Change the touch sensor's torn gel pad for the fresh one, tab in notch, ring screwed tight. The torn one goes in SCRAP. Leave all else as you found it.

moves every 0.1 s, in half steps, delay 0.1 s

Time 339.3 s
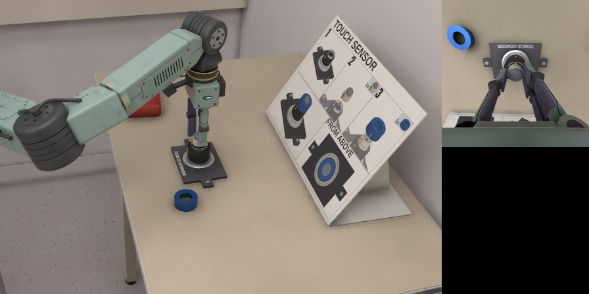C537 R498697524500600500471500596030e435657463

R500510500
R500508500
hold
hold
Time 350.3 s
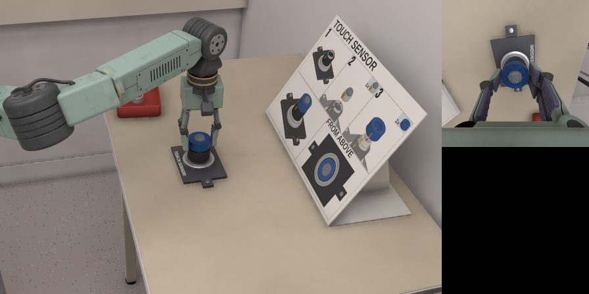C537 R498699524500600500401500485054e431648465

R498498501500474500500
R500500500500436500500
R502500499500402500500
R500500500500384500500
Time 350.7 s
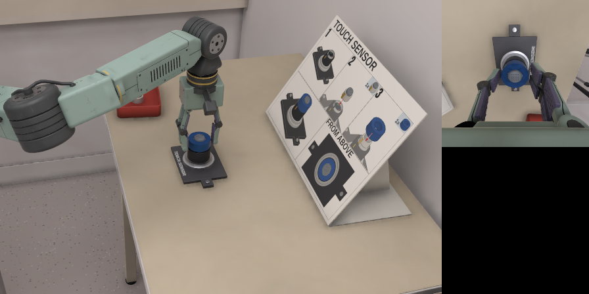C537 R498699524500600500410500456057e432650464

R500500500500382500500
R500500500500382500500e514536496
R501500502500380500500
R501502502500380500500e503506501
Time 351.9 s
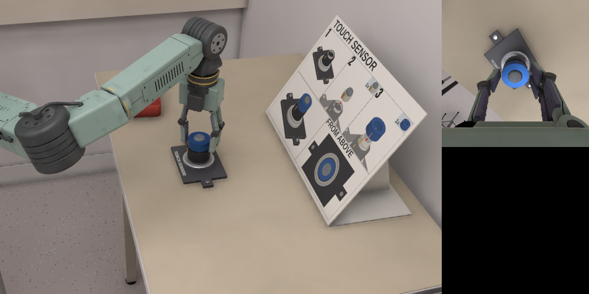C537 R498699524500600500600500491057e435658463

R500500500500382500500e498494501
R500500500500380500500
R500500500500380500500e500498500
R500500500500380500500e497494499
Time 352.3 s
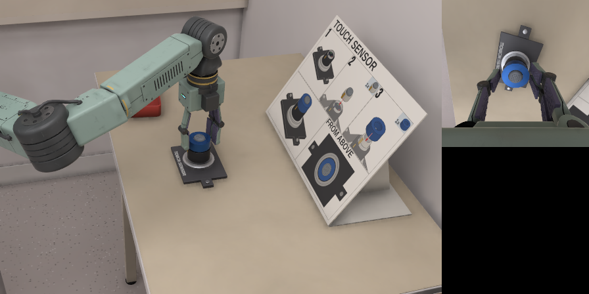C537 R498699525500600500572500569057e435657463

R500500500500380500500
R500500500500382500500e501498502
R502502499500384500500
R500500500500404500500e499502498
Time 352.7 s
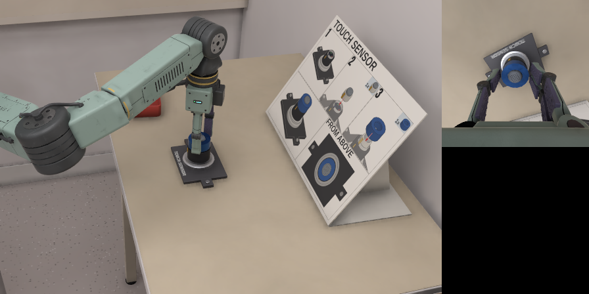C537 R498699525500600500506500600057e435658463

R500500500500428500487
R500500500500460500500
R498500501500480500500
hold
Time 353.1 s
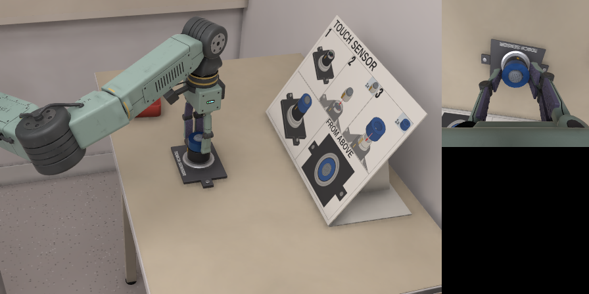C537 R498699524500600500454500589050e435659463

R500500500500498500500
R500500500500500500494
hold
R500500500500504500500
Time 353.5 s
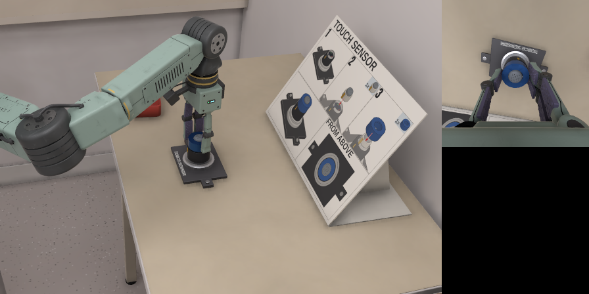C537 R498699524500600500451500587048e435659463

R500500500500522500500
R500500500500548500500
R500500500500580500500
R500500500500604500500
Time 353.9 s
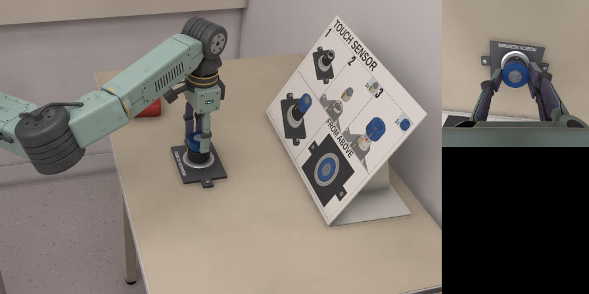C537 R498699524500600500466500594048e435658463

R500500500500612500500
R500500500500616500500
R500500500500618500500
R500500500500616500500
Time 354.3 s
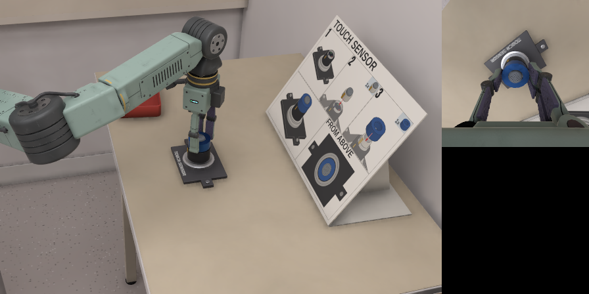C537 R498699524500600500553500585048e432651464

R500500500500616500500e493480504
R500500500500616500500e497492502
R500500500500618500500e500500500
R500500500500618500500e502504499
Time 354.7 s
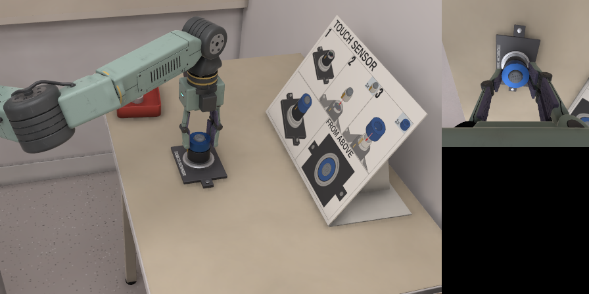C537 R498699524500600500596500528048e431648464

R500500500500616500500
R500500500500618500500e503502501
R500500500500618500500
R500500500500616500500e503504501
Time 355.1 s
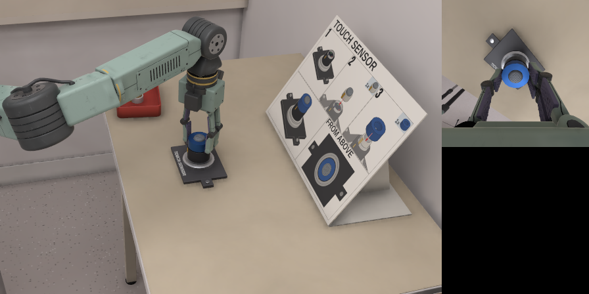C537 R498699525500600500584500446048e431648464

R500500500500618500500e501500502
R500500500500616500500e502506499
R500500500500618500500e502504499
R500500500501616502500e500498500
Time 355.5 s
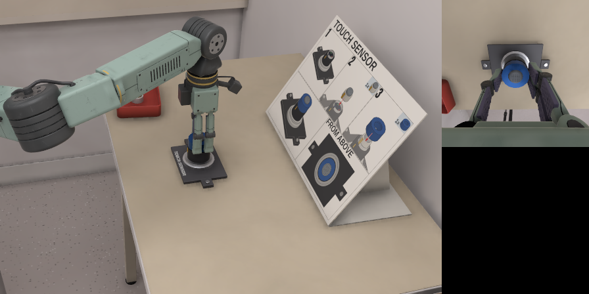C537 R498699525500600500507500400048e432649464

R500500500501618502500e500502500
R500500500500618500500e498496501
R500500500500620500500e502506499
R500500500500614500500
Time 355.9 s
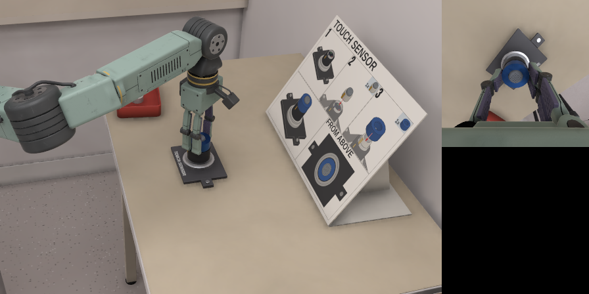C537 R498699524500600500430500429048e432648465

R500500500500596500500e497492502
R498500501500570500510e499500498
R498500501500542500509
R500500500500518500500
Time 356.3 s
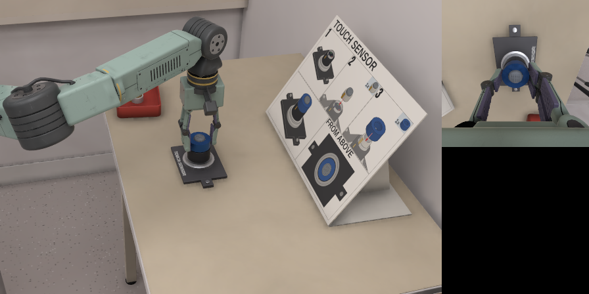C537 R498699525500600500402500482050e431648465

R500500500500496500500
R500500500500474500500
R500500500500436500500
R500500500500400500500
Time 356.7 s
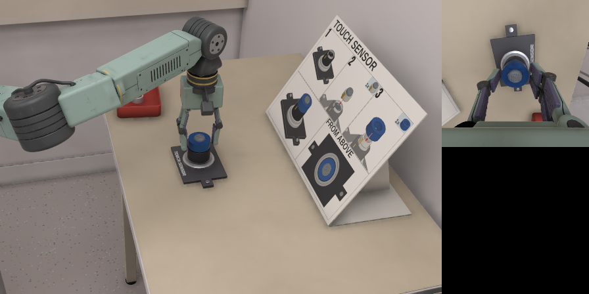C537 R498699525500600500404500473057e432649464

R500500500500384500500
R500500500500380500500
R500500500500380500500e514538496
R500500500500380500500e511528498
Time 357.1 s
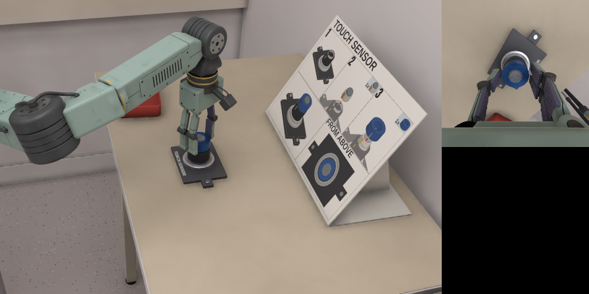C537 R498699525500600500454500411057e434656463

R500502500500380500500e500502500
R500500500500378500500
R500500500500380500500e500502500
R500500500500380500500e501496502
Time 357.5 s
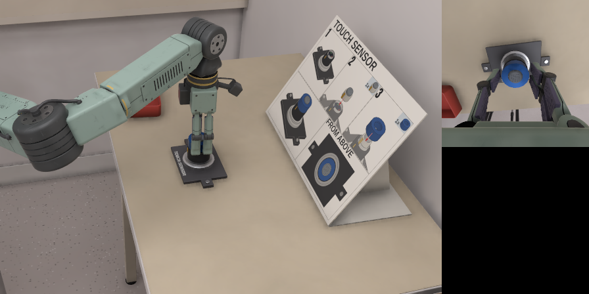C537 R498699525500600500538500408058e435657463

R500500500500382500500
R500500500500382500500e500500500
R500502500500380500500e498496501
R500500500500382500500
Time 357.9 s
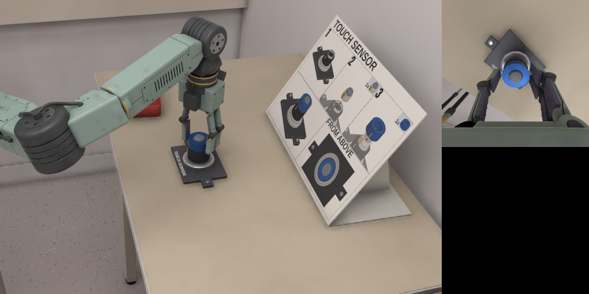C537 R498699525500600500595500468057e435657463

R500498500500378500500e500498500
R500500500500382500500e497494499
R500500500500380500500
R500500500500382500500e501498502
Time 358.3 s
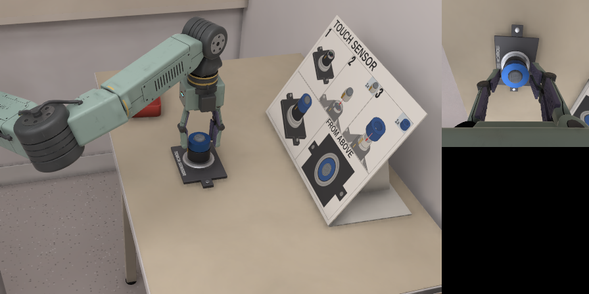C537 R498699525500600500590500543057e435657463

R500500500500380500500e497494499
R500500500500380500500
R500500500500380500500e497496499
R500502500500386500500
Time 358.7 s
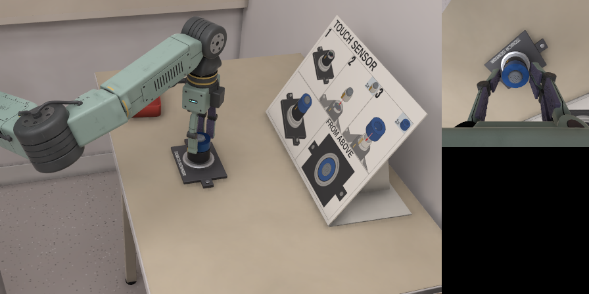C537 R498699525500600500516500599057e435658463

R500498500500406500500
R500500500500432500487
R500502500500460500500
R500500500500480500500
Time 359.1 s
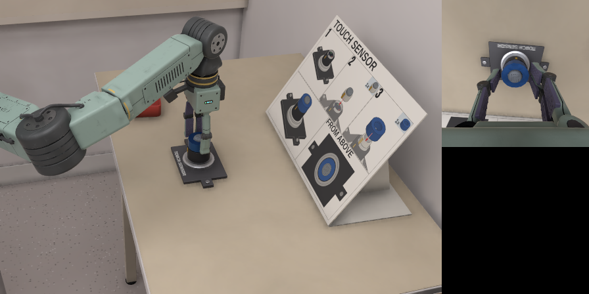C537 R498699525500600500460500592056e436659463

R500498500500492500500
hold
hold
R500498500500502500494
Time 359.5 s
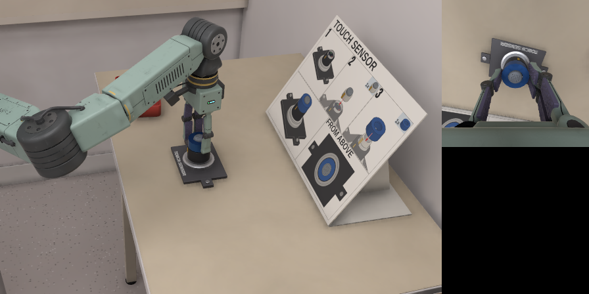C537 R498699524500600500451500587049e436660463

hold
R501498502500512500500
R501500502500534500500
R500500500500564500500
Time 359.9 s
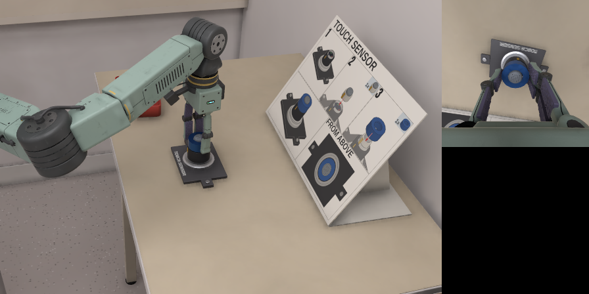C537 R498699524500600500461500592049e436659463

R500500500500594500500e488470500
R500500500500610500500
R500500500500618500500
R500500500500616500500
